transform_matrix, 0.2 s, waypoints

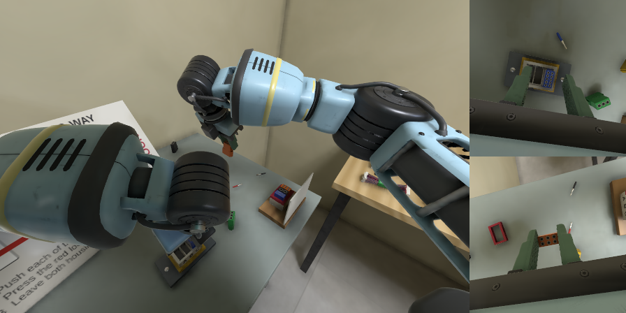R 646 -140 159, 30 -35 -89, -85 -53 -8, 27. L 451 13 81, 37 21 -91, 50 -87 0, 46. Base. Camera 229 -27 420, 77 -24 -59, -30 -95 0
right matrix: 0.441 -0.847 0.298 0.646 -0.776 -0.527 -0.347 -0.140 0.451 -0.078 -0.889 0.159; gripper: 0.027
left matrix: 0.787 0.496 0.367 0.451 0.451 -0.868 0.207 0.013 0.422 0.003 -0.907 0.081; gripper: 0.046
base: 0.000 0.000 0.000

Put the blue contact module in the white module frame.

right matrix: 0.441 -0.846 0.298 0.646 -0.776 -0.527 -0.348 -0.140 0.451 -0.078 -0.889 0.159; gripper: 0.022
left matrix: 0.787 0.496 0.366 0.449 0.451 -0.868 0.208 0.040 0.421 0.002 -0.907 0.110; gripper: 0.055
